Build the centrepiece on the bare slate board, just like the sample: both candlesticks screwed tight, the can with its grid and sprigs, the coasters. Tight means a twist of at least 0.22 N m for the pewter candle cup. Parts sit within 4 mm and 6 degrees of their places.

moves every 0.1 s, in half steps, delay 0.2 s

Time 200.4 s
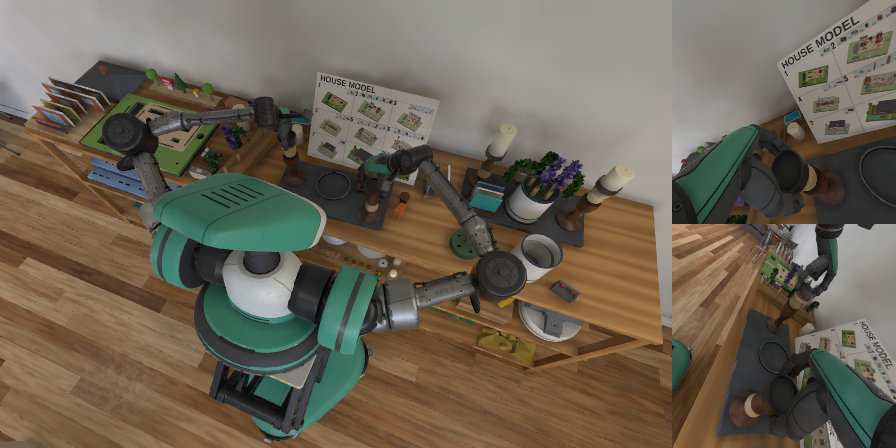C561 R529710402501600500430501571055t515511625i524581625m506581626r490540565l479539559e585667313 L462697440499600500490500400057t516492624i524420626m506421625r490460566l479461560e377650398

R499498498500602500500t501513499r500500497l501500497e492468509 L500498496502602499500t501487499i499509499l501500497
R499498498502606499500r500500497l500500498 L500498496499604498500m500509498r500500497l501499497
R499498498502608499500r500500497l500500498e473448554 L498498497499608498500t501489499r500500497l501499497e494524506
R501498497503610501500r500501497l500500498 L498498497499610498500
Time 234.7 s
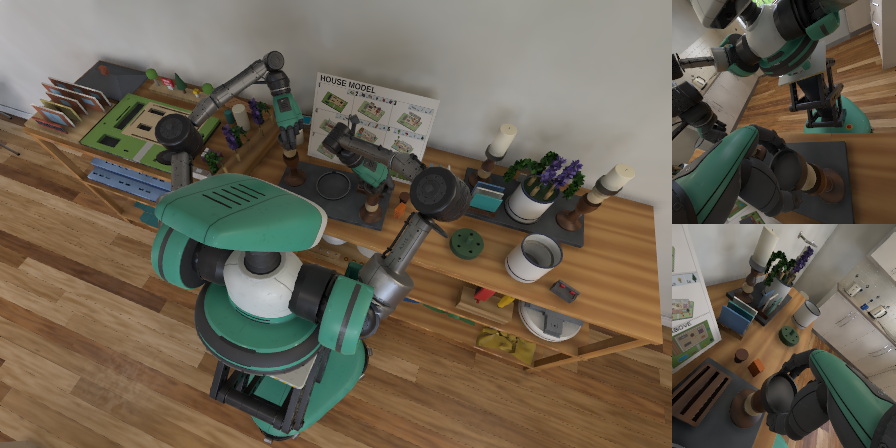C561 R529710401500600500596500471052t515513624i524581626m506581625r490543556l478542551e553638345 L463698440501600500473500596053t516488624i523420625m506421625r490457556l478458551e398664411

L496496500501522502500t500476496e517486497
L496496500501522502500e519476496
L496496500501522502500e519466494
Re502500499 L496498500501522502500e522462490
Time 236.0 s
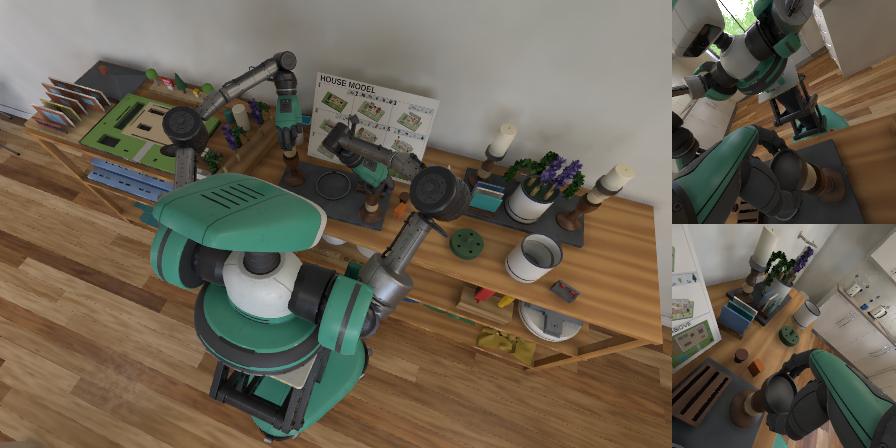C561 R529710401500600500596500471052t515514624i524581626m506581625r490543556l478542551e553637345 L463698439502600500501500600052t516488624i523420625m505422625r490457556l478458551e406657410

L498500501500500500500
Lt497475496m501513497
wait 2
L498498501501504502500t497483498i500511499m500509498
L496496500502500503500t499495500i500503500m500503500e504484495
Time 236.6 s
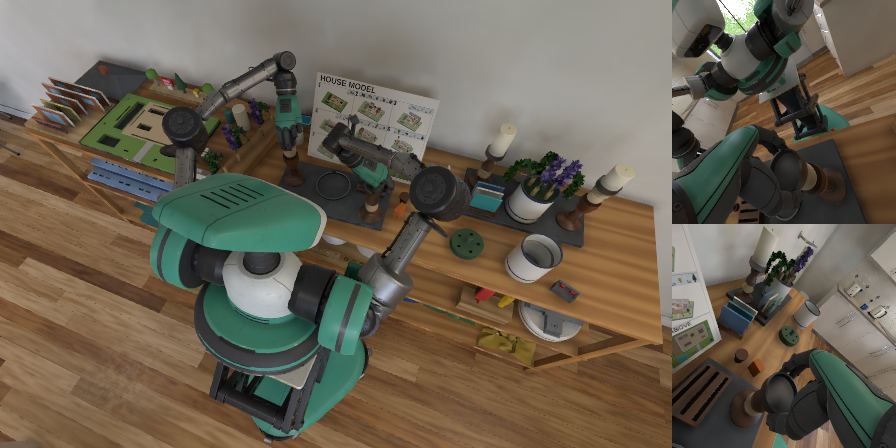C561 R529710401500600500596500471052t515514624i524581626m506581625r490543556l478542551e553637345 L463698439502600499501501600052t516488624i523420625m506422625r490457556l478458551e406657410

L497496502500460504500t500501500i500499500m500499500e474484490
L497496502499416503500t500501500i500499500m500499500
L495498503500392500500t501502500i499498500m500499500
L496498500499386498500t501502500i499498500m500499500e388516476
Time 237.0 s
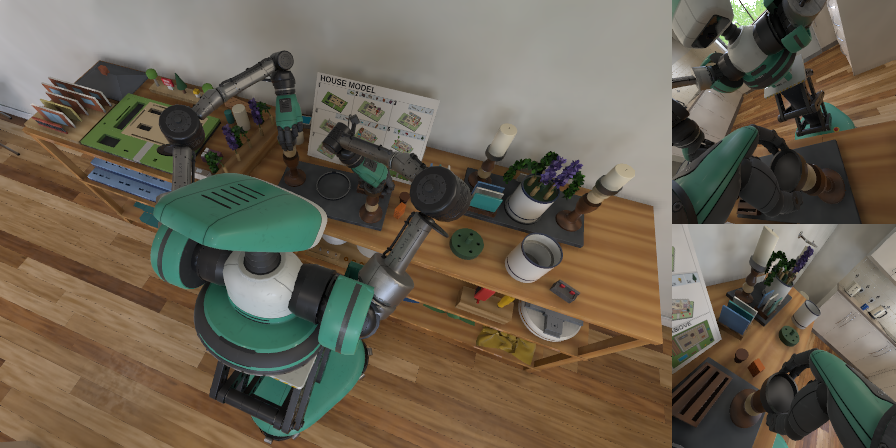C561 R529710401500600500596500471052t515514624i524581626m506581625r490543556l478542551e553637345 L463698440500600500483500599056t515490624i524419626m506420626r490457556l478458551e404655409

L498498501499382498500t500505500i500494500m500495499r500501502l500501501
Ri497484498m501487497 L500498500499390498500t500503500m500494499r500503503l501502503
L500496500498428497500i501497500m500495499r500502506l501502506
L501498497m500498500r500500504l500501504
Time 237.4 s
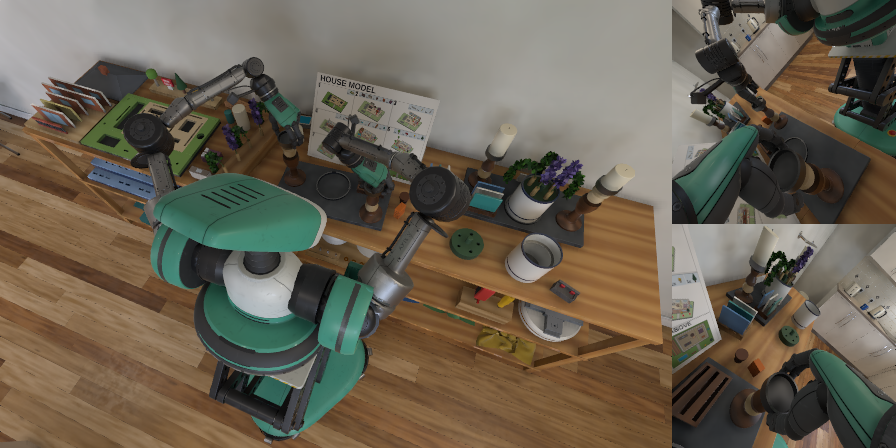C561 R529710401500600500596500471052t515514624i524581626m506581625r490543556l478542551e553638345 L462698440500600501418499557064t516493625i523414626m506415625r490458557l478459551e383657404

Lt499500500r500500503
Lm500501501r500500502l500500502
Lr500500502
Lr500500502
Lr500500502l501500502
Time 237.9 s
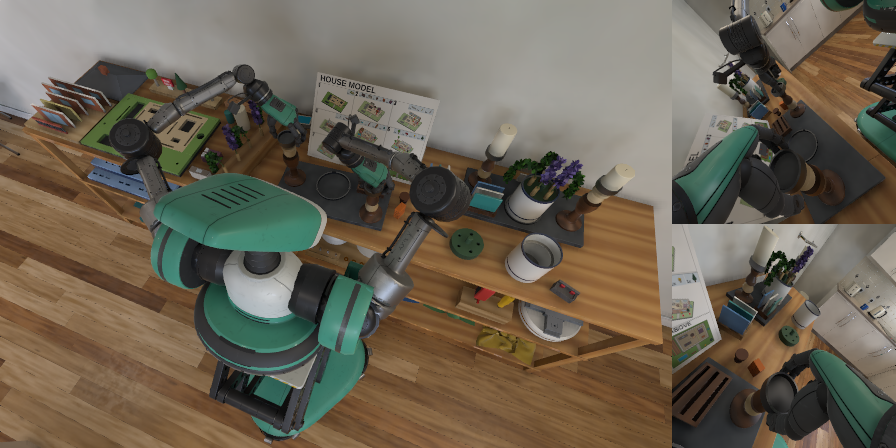C561 R529710401500600500596500471052t515514624i523581626m506581625r490543556l478542551e553638345 L463698440501600500407500538067t515494625i524412626m506412625r490459563l478460557e376658401

L497498499r500500502
hold
Lr500501501l500501501
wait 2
L500500500500502500500t500495500i500504500m500505500
L500500500500504500500
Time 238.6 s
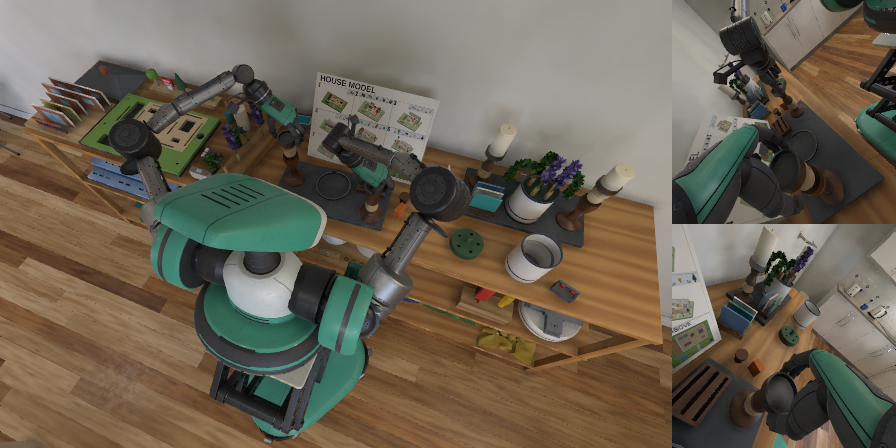C561 R529710401500600500596500471052t515514624i523581626m506581625r490543556l478542551e553638345 L462698439501600500407501538067t515494625i524412626m506413626r490460566l478461560e375658401

L500500500500506500500i500504500m500505500
L498500501500508500500t500496500i500505500m500505500
L498500501500508500500t500496500m501506500
L498500501500508500500t500496500i500501500m501500499
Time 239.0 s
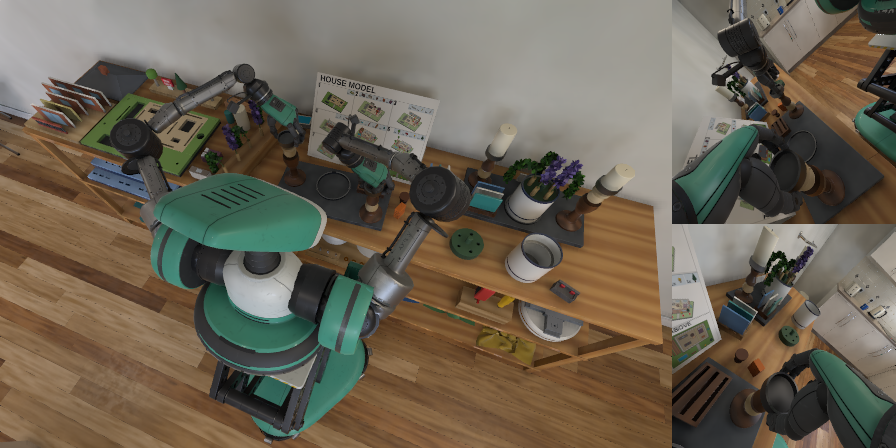C561 R529710401500600500596500471052t515514624i523581626m506581625r490543556l478542551e553638345 L462698439501600500409501541058t515490625i524417626m506417626r490460566l478461560e376658401

L498500501500512500500t500495500i499502500m500503499
L497500499501518502500t500485498i499507499m500508497r500500498l501499498
L500500500501522502500t501477496i499513498m500514497r500500497
L500498500500524500500t500476496i499514499m500514497r500500497l501500497
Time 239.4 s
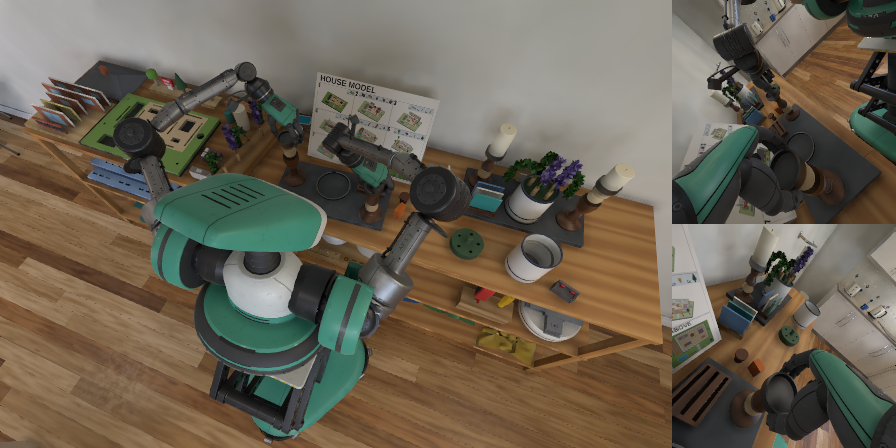C561 R529710401500600500596500471052t515514624i523581626m506581625r490543556l478542551e553638345 L462698440501600500412501548055t516488625i524417626m506417626r490460566l478461560e377658402

L499498498500522500500t499474495i499515498m500516497r500500497l501500497e522496511
L497498499500522500500m500515497r500500497
L497498499500522500500t497474495r500500497l500500498
L497500499500522500500m501514497r500500497l500500498
